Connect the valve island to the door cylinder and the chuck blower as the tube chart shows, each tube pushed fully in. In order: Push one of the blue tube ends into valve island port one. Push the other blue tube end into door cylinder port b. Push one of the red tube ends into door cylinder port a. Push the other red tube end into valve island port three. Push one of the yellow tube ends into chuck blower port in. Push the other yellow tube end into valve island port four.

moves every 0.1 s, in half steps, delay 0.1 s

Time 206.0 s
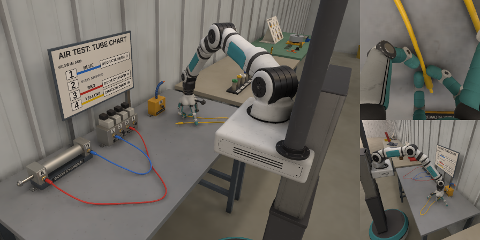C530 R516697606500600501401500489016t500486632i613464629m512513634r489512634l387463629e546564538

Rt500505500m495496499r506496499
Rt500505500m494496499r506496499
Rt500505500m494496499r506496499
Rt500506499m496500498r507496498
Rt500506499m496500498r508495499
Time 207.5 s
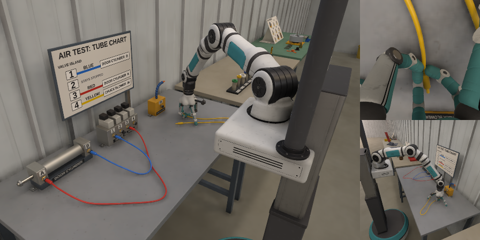C530 R517697606500600500401500489002t500496633i607465634m510511633r493503634l394465635e546564538

R503478497i494502505l506502505
R500464497t500516485i494502504m489487487r513488486l506502504
R501450498t500512489i493502504m491490491r511491490
R501450498t500509492i493502504m493492493r510494493
R501466498i493502504l497499498
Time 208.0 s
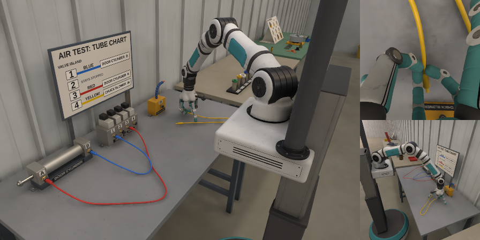C530 R517688606500600501401500489002t500496633i597469641m510511634r493503634l405469643e547558536

Ri494502503
hold
Ri497501501
Ri498501501
R498492487500506500500
R489484464500522500500
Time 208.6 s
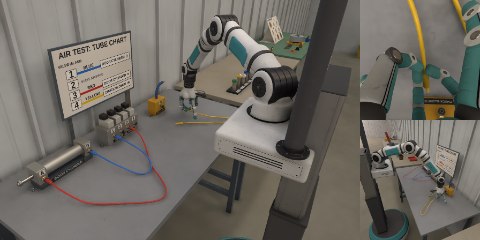C530 R517686606500600500401500489002t500495633i590471645m510511634r493503634l403469642e547556536

R476480451500532500500
R463486460500532500500t500511491m492492492r510493492
R461494478499524502500t500513488m491490490r511491489
R478498492499512502500t500514486m490489488r512490487
R494498498500504500500t500512489i499500500m491491491r511492490
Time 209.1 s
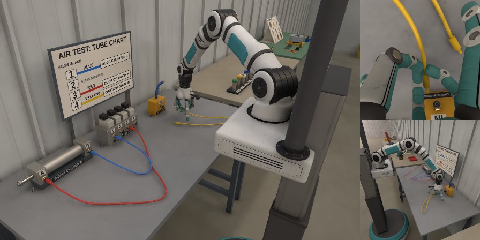C530 R510683598500600500401500512002t500495633i589471645m510511634r493503634l403468642e543550532

Rt500510491m492492492r510493492
hold
R498500499
R481508507497498503500i501500500
R460516513496494507500
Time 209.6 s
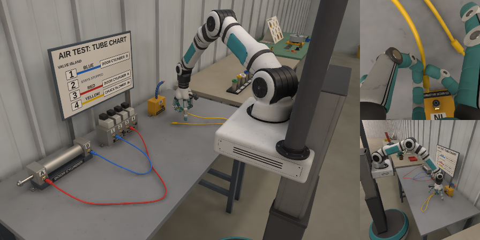C530 R509683598500600500401500514002t500495633i588472645m510511634r493503634l403468642e543551531

R453518518498494509500
R456514518496494507500
R466508516498496506500
R475504511499496504500
R488500505
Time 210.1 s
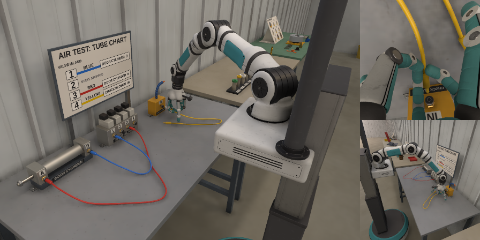C530 R498688602494600496401495509002t500495633i589471645m510511634r493503634l403468642e539561534

hold
hold
hold
hold
R495490503498500499500
R488482508497500495500
